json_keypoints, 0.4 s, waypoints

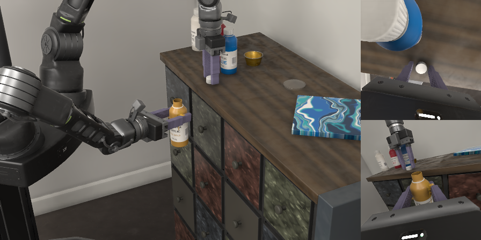R 482 64 -20, 49 86 -13, 87 -50 0, 50. L 531 253 18, 0 0 -100, 60 -80 0, 46. Camera 925 -1314 772, -27 83 -49, 96 28 -4
{"right": {"points": [423.1, -38.8, -3.9, 452.1, 81.8, -19.5, 512.7, 46.9, -19.8]}, "left": {"points": [531.0, 253.4, 137.7, 550.6, 226.7, 17.7, 510.9, 279.3, 17.7]}}

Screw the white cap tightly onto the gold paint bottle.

{"right": {"points": [422.2, -37.6, -4.1, 454.9, 81.3, -19.5, 510.4, 48.5, -19.7]}, "left": {"points": [529.9, 252.8, 138.7, 548.4, 228.9, 18.8, 512.8, 277.0, 18.6]}}
